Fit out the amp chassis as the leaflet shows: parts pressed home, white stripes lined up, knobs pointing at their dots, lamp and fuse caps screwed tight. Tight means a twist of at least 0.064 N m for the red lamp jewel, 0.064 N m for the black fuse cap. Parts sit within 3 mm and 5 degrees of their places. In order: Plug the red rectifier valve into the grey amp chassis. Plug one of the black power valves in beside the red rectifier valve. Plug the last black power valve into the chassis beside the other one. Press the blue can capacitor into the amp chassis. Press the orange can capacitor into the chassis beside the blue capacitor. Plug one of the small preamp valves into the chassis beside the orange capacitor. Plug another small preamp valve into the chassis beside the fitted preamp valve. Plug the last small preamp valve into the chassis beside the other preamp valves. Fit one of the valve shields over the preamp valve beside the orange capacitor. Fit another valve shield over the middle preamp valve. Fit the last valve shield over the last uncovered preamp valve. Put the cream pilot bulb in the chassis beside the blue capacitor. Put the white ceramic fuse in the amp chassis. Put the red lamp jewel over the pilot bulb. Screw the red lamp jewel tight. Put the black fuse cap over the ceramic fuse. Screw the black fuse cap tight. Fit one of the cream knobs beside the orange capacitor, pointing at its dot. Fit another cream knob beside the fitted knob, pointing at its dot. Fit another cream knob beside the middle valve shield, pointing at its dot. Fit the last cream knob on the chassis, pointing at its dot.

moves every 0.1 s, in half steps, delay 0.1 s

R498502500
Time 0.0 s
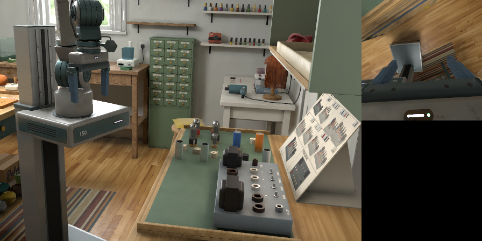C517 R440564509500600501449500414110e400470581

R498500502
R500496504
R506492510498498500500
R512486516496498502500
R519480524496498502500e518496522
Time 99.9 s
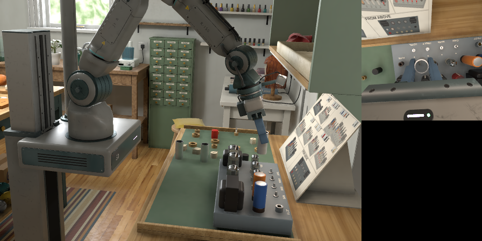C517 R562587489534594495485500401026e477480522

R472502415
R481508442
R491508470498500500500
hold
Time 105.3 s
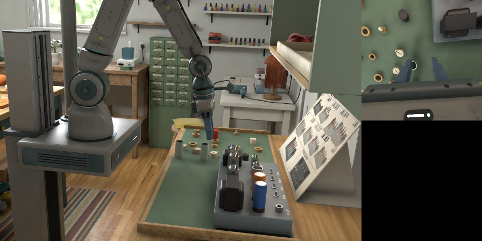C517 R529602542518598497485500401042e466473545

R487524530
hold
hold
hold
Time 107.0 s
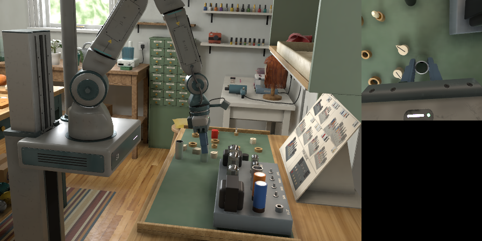C517 R527615546517598497485500401026e478478548

hold
R500470498
R504436492
R510406478
R519398462
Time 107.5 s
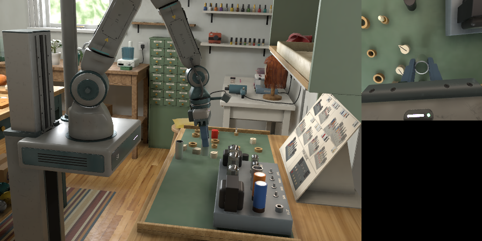C517 R528604544518598497485500401026e468473546

R533402441
R540416425
R548432411
R552448403
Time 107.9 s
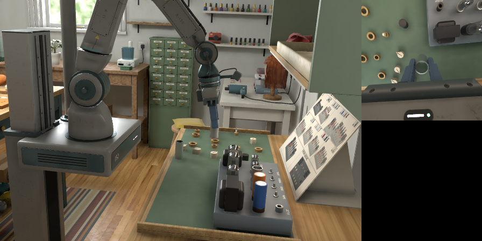C517 R536586530517598497485500401026e460470540

R556460397
R558468395
R558476393
R558484393
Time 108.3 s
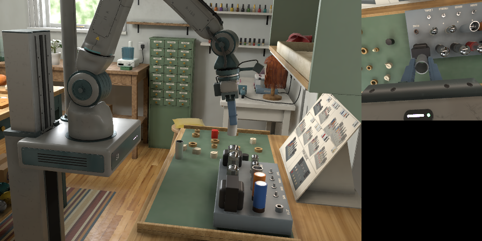C517 R547579508517599498485500401026e467473534

R558500393e561532463
R554518401
R538540429
R519552462
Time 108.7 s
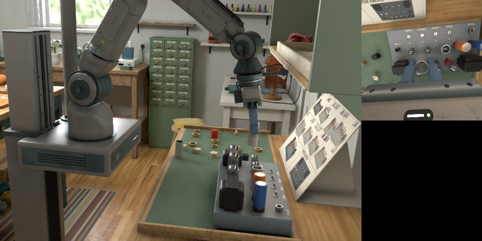C517 R558582489517599498485500401026e479481525

R506538486
hold
hold
hold
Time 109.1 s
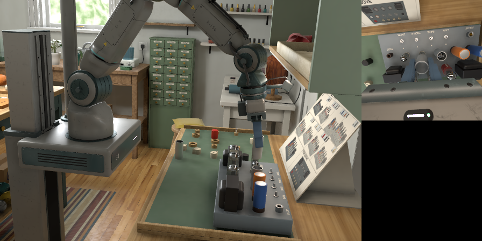C517 R558587487517598497485500401026e482483524

hold
hold
R500512500
R500524500
R500528500
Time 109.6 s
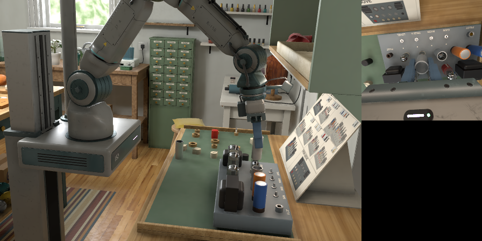C517 R558590487517598497485500401026e483483523

R500522500
R500526500
R500532500
R500536500
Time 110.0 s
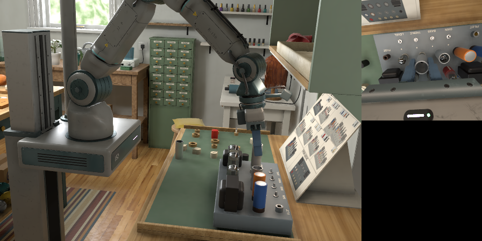C517 R558595487517598497485500401026e485485522

R500536500
R500536500
R500534500
R500530500
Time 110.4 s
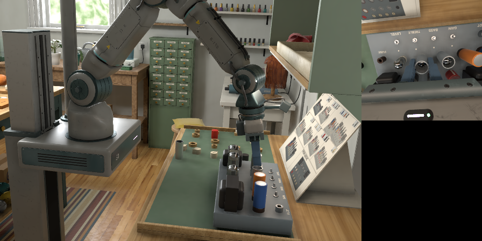C517 R558603487517598497485500401026e488488520

R500524500
R500522500
R500528500
R500528500
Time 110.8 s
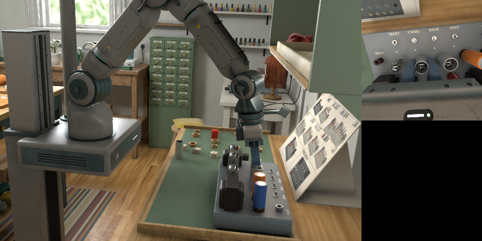C517 R558605487518598497485500401026e490489520

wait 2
R500518502
R500508502
R500502502
R500496502
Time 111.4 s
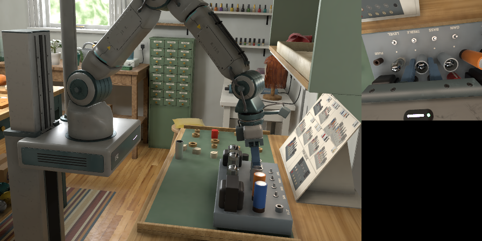C517 R558605487517598497485500401026e489489520

hold
hold
R498496500500500500510
hold
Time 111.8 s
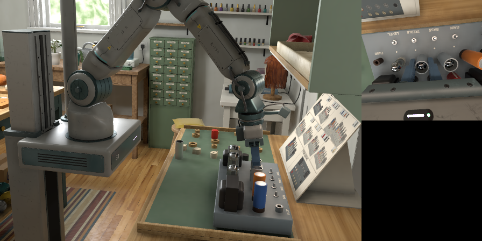C517 R558605487518598497485500401026e489489520

hold
R500498500
hold
hold
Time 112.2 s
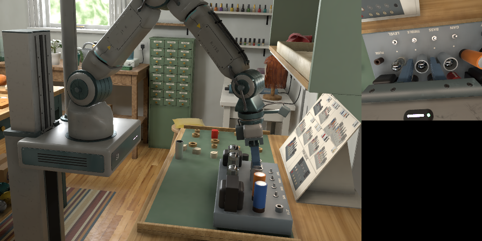C517 R558604487517598497485500401036e489488520

hold
R498468500
R496432504
R488400514
R479392526500502500500
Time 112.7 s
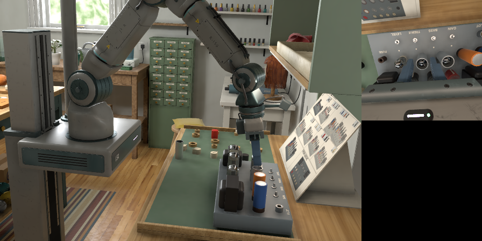C517 R558595488518598497485500401036e483483523

R459408551500512500500
R438438573502526502500
R426480588502546502500
R422512592502564502506
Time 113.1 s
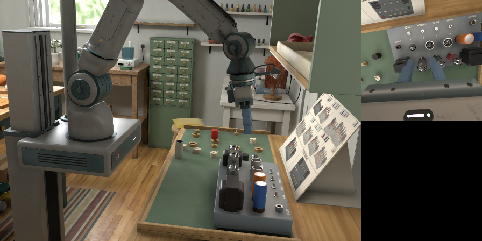C517 R548578499517598495473500404036e468474534

R422536592500572500500
R422546592500574500500
R422550590502576500500
R422550590502576502500
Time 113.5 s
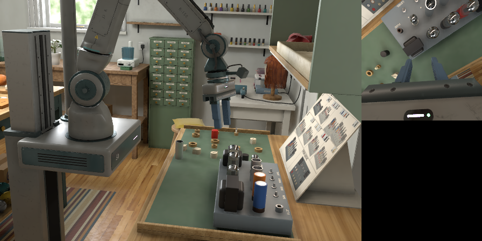C517 R532586518513598487430500429042e459470543

R420550590502576502500
R422548592502576500500
R422548592502576500500
R424548588502572502500
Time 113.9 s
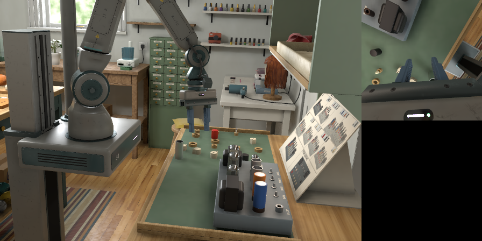C517 R516596537505598483403500475042e457470551

R436546571500560502500
R453540551500544500500
R475524529502524500500
R492508510502510500500
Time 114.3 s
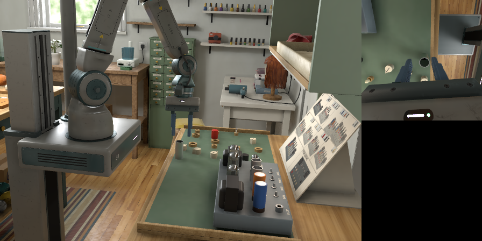C517 R505605550498598482401500513042e460472557

hold
hold
R502518498
R504536496
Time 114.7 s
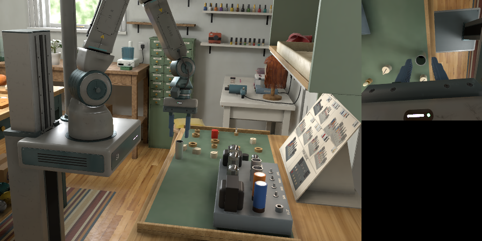C517 R504605551498598483401500515042e461472558

R504546496
R502542500
R498530500
R500518500
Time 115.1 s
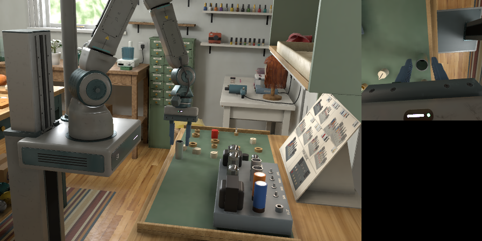C517 R505614550497598483401500515042e469476562

hold
hold
hold
R500500500500500500460
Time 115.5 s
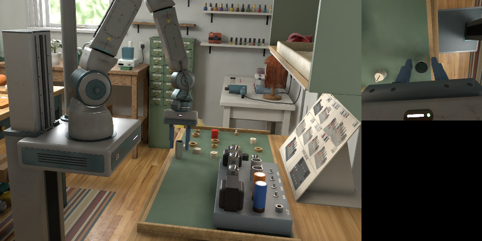C517 R505615550497598483401500515042e470477563

R500500500500500500460
R500500500500500500460
R498500500500500500490
R500500500500500500490
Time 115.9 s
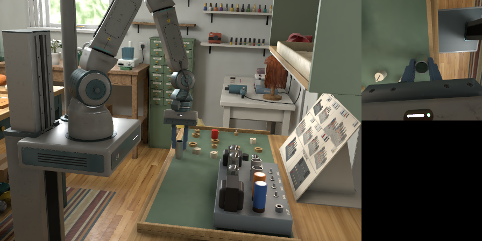C517 R505615550498598483401500515026e470477563

R500500500500500500490
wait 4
R504470496500490500500
R510440492500480500500
R525416475500470500500
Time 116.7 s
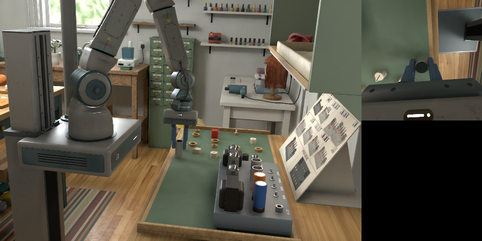C517 R506612550498598483401500510026e465474559

R543412459500464500500
R565424443500460500500
R574442432498458500500
R584460426498458500500
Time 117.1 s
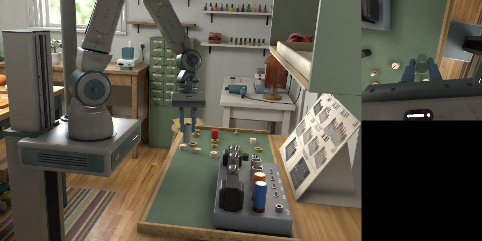C517 R515595541503599484401500485026e457470550

R588472422498458500500
R590480420498458500500
R588484420498458500500
R588486420500458498500
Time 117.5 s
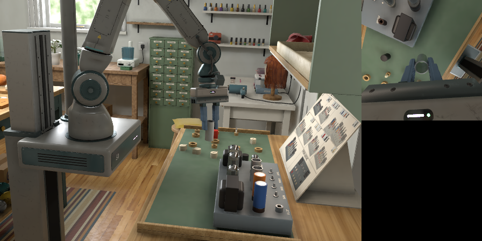C517 R533590525507599484410499456026e466473546

R590488420500458498500
R590488420500458498500
R586488424498460500500
R569494436498466498500
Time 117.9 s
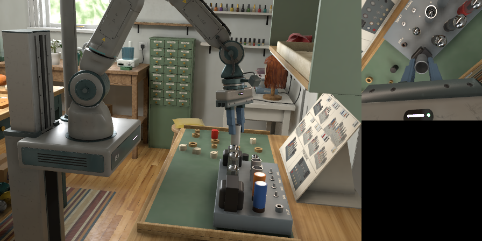C517 R551587508511599488427500432026e478478537

R547502455500476498500
R523504477500488498500
R508502494500496500500
hold
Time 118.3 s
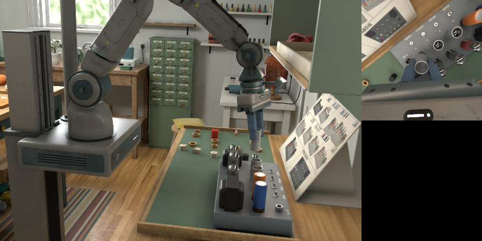C517 R560587500514598489438500422026e483481533

hold
hold
hold
R500512500
R500524498
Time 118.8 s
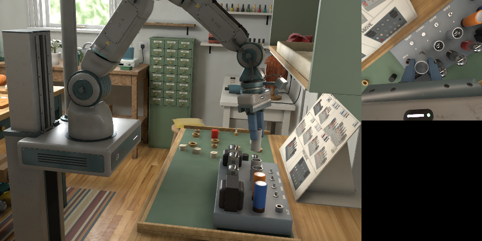C517 R560587500514599489438500422026e483482533

R500528498
R500524498
R500526500
R500532500
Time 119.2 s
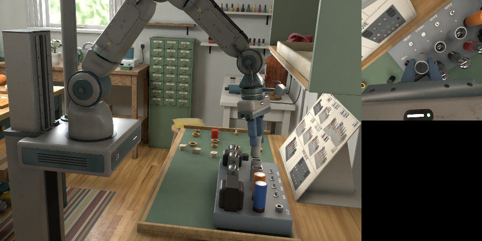C517 R560593500513599489438500422026e486483532

R500536500
R500536500
R500534500
R500534500
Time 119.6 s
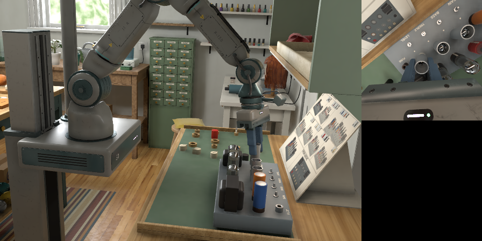C517 R560600500513599489438500422026e489486531

R500530500
R500524500
R498522500
R498526500
